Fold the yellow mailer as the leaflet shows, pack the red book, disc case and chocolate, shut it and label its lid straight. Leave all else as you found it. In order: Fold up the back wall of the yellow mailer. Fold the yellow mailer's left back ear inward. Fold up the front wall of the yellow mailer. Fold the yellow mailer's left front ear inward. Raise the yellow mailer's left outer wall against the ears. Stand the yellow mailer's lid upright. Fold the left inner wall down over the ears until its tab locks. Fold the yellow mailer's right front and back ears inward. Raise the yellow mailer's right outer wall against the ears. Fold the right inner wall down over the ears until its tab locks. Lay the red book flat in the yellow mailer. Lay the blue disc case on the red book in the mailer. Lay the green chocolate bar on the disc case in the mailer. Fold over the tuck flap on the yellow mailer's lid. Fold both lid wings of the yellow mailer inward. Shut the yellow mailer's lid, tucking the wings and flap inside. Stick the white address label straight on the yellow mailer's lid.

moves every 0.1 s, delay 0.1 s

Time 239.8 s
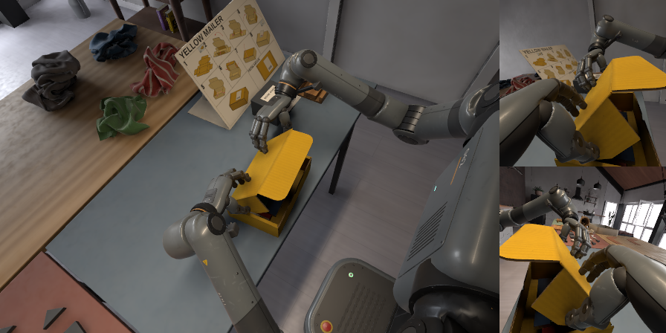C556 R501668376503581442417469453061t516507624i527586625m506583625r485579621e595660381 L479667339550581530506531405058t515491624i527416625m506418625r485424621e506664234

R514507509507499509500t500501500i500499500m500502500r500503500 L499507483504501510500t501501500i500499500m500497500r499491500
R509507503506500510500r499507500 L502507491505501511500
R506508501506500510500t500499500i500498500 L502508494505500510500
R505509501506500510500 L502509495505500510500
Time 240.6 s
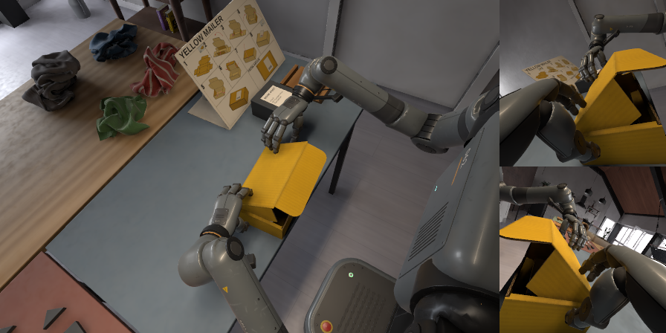C556 R507674380478588457429456446061t517508624i527587625m506585625r484585621e606664375 L479673331525587542494545411061t517492624i527412625m506415625r484415621e517667224

R501512495507500512500i499494500 L505511502506500512500i499506500
R498512493507500512500 L505512506507500512500
R496509491505500509500 L506509509505500509500
R493505491503501505500 L503506510502501506500
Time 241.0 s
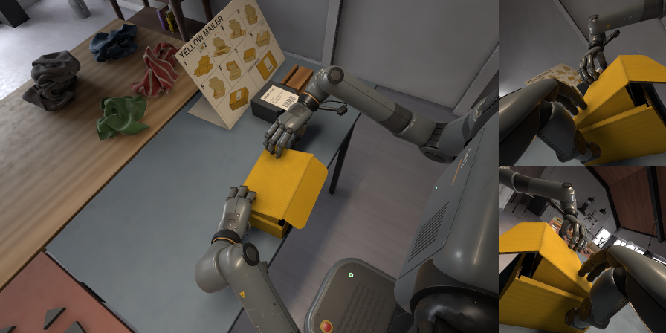C556 R507678378464586465437449441059t517508624i527582625m506585625r484585621e611667370 L481677333510586550486551415059t517492624i527417625m506415625r484415621e524668222

R488503497501502502500i500500499 L492503510501502502500
R484501503500502500500i500501499 L481502509500503500500
R481501505500503500500t500503500 L476502509500503500500i500500499e481499516
R481500505500504500500i500502500 L476502509500503500500i500500499
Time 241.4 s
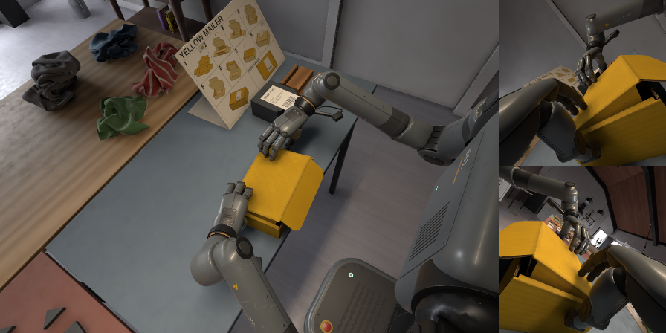C556 R501679378460586467437448442061t517506624i527582624m506585625r484585621e609668368 L476678337509586551481552416059t517492624i527417625m506415625r484415621e521668225

R483500505500504500500i500502500 L478500509500503500500i500499500
R487500506t500503500i500502501 L480500506500503501500i500500501
R496500509500502500500t500504500 L484501497i500500501
R503500511 L490501491
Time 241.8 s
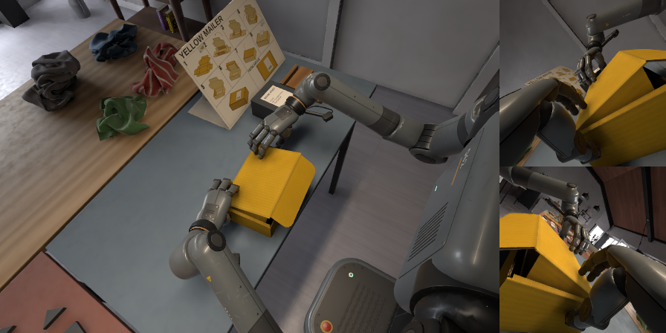C556 R495679380459586469434448445061t517508624i527585625m506585625r484585621e604668369 L467678339511585551477552418061t517492624i527415625m506415625r484415621e513666231

R505500507t500501500 L496500493
Rt500499500
L500500499
hold
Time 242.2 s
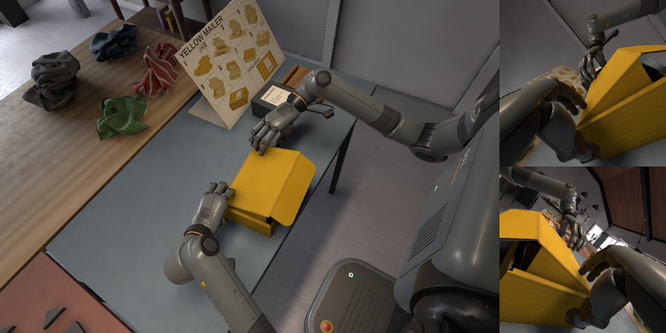C556 R496679383459586469434448446059t517510624i527586625m506585625r484585621e605667370 L465678337511585551477552418060t517492624i527415625m506415625r484415621e512666230

Rt500499500i500498499
hold
hold
Ri500498500
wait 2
R498500496i500497501 L503500504
R495500491 L506500508i500502500
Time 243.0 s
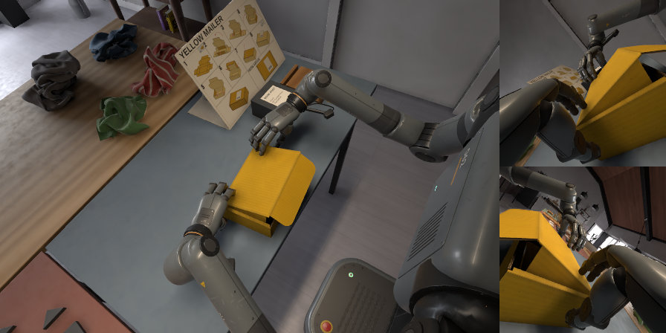C556 R496679383459586469434449446060t516509624i527586624m506585625r484585621e605667370 L465678337511585551477552418061t517492624i527415625m506415625r484415621e512666230

R494500489 L507500511
R494500490 L505500511
R490501496 L496501510
R485501503e485499502 L489501510
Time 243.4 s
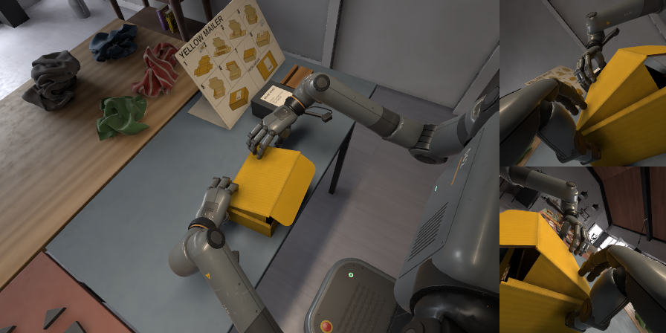C556 R494679379459586469434449446062t515505623i527583625m506585625r484585621e604668369 L467678341511586551477552417062t517494624i527416625m506415625r484415621e512666232

R482501507t502504501i500501500 L485501511t500496500
R482501507t502506501 L484502511t500495500i500499500
R483501507 L484502511500500500500t501494500
R484501507t501508500i500501499 L486501509t501493500
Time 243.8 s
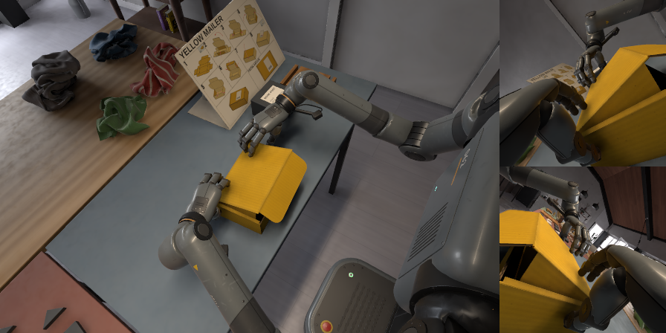C556 R487679382459586470433449445064t517504624i527584625m506585625r484585621e598667371 L461678344511586550477551417063t516495623i527416625m506415625r484415621e507665236

R489501504t501508500i500501499 L492501507
Rt501509500 Lt501493500
R498500498t501509500 Lt501493500
Lt501492500
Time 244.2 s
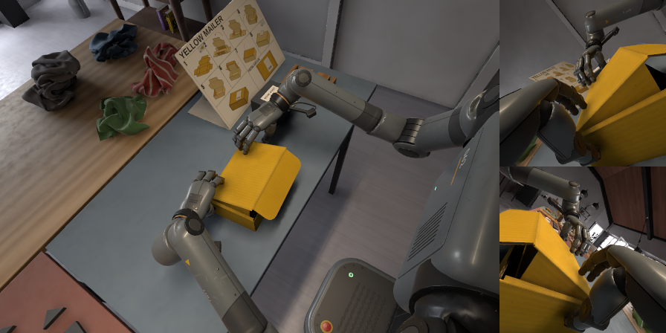C556 R484679384459586470433449445063t517505623i527585624m506585625r484585621e594665373 L457678346511586550477551417062t516494623i527415625m506415625r484415621e504663239

R498500499t501506500i500504501m500504500r500503500 L500501501t502495500i500496500m500497500r500497500
R502498505t501499501i501510501m500509500r499509500 L496499494t502502501i501489500m500491500r499491500
R506494512499500500500t501492502i501512501m500514500r499513500 L493495487500500498500t502509501i502482499m500486500r499488500
R507488515496500494500t500484500i502518498m500517500r499513499 L491490485497500493500t501516500i502481498m500483500r499486500
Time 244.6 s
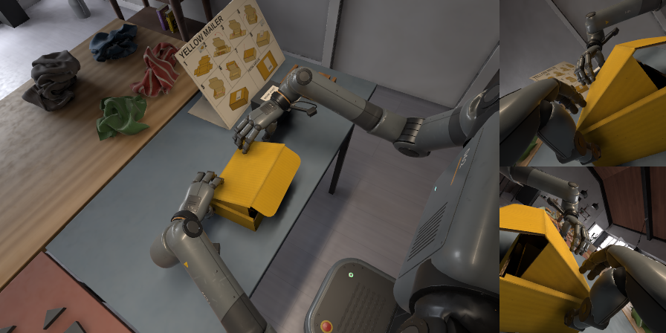C556 R485678386459586469434449446069t517506624i528592625m506591625r483591622e594665374 L456678344511586550477551417069t518494624i528408625m506409625r483409621e504663238

R507483515493500488500t500484498i501515497m500513500r499513499 L492486486493500487500t499517498i501489499m500486500r499487500
R506482514491500485500t500489497i501507498 L492485487491499485500r499491500
R506482514491500484500 L492485488491499484500
R507480512492501485500i500498501r500502500 L492485488491500484500r500498500
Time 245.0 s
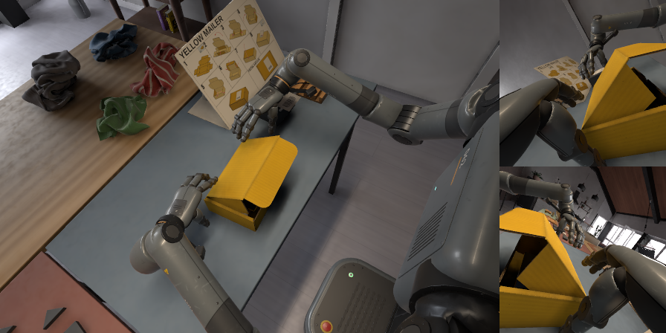C556 R488672392475588460425457450096t517489622i529608623m506606625r482606621e591660380 L454672338527587542487546412096t517512622i529394623m506393625r482394621e499660237

R507478510493503486500 L492485490491499486500
R505474502496508489500 L493487497492496491500
R504470493501514493500 L494490504492494497500
R504468489503516495500 L495491508491493500500
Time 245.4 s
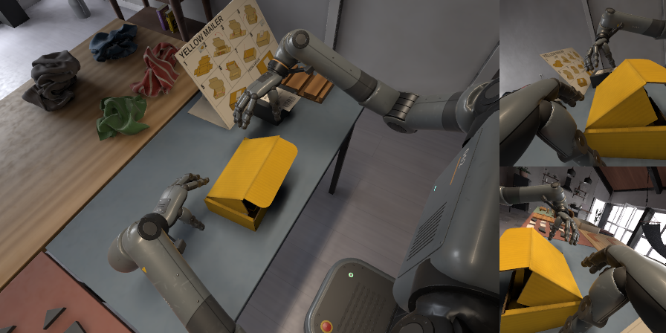C556 R491661394489588455414469461096t517487622i529606623m506606625r482607621e588655386 L451666335541585532498536407096t517513622i529395624m506393625r482393621e493655239

R504468487503517496500 L495491509492492501500
R503470487504517496500 L495492509492493501500
R502474486505517496500e504502498 L495495509492494501500
R500481481505516497500 L495499509494495502500
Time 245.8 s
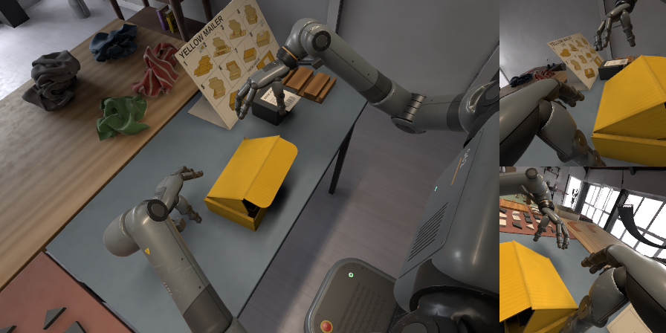C556 R493647390484592465404477483096t517487622i529606623m506606625r482607621e594656386 L448662338538589524508523403096t517513622i529395624m506393625r482393621e489652240

R498489477506516497500 L496504507495496502500
R497493474507516497500 L498506507496498501500
R497496473508515497500 L499507507496499501500
R497497473508515497500 L498508507496499502500
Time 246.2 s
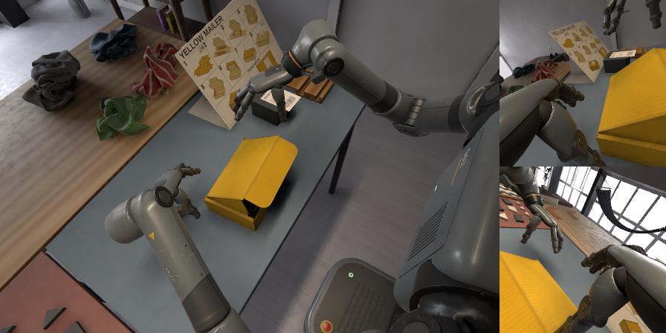C556 R492643380481596479402482505096t517487622i529606623m506606625r482607621e594657385 L447664342536592519513515402096t517513622i529395624m506393625r482393621e487650243

R497497473507516497500 L498508507497498501500
R496497473507516497500 L498508506497498501500
R497498472508515497500 L499509506496499501500
R502500468507515497500 L500513505496499500500
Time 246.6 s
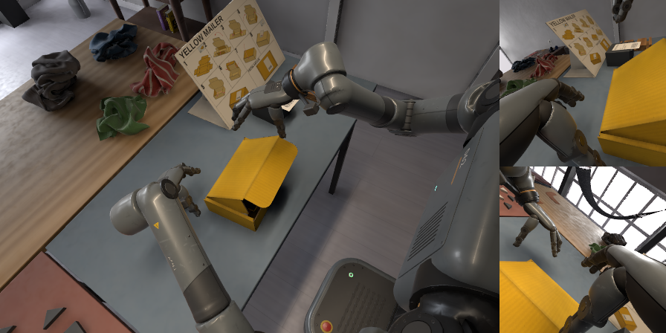C556 R491642368483598495405485527096t517487622i529606623m506607625r482607621e590657384 L446668344534593515515510402096t517513622i529395624m506393625r482393621e486649246

R508504465506514497500 L502518504497499499500
R517509463505512498500 L507526501498500497500
R523512464503509499500 L509529498499500495500
R517509477 L507519498500500496500
